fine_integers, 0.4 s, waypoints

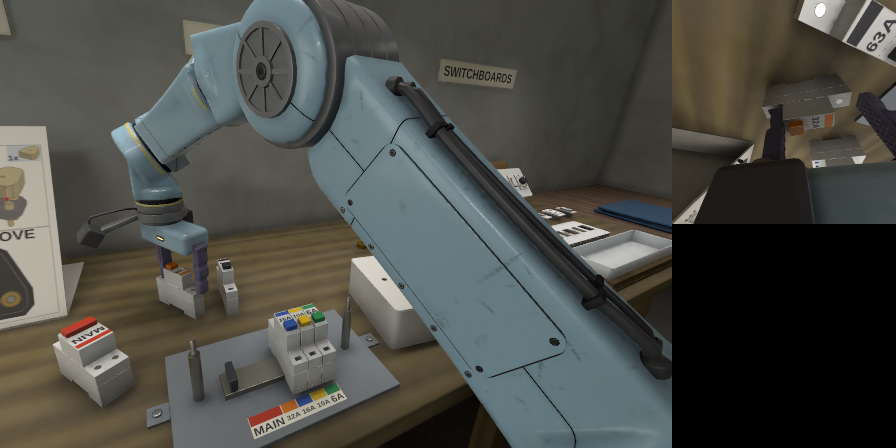R 643 228 61, 0 1 -100, -86 -51 -1, 72. Camera 106 238 333, 81 -48 -35, -49 -87 6
64258,22798,6139,-27206,15569,21,7200

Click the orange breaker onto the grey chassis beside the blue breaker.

64277,22782,6128,-27228,15582,75,3072
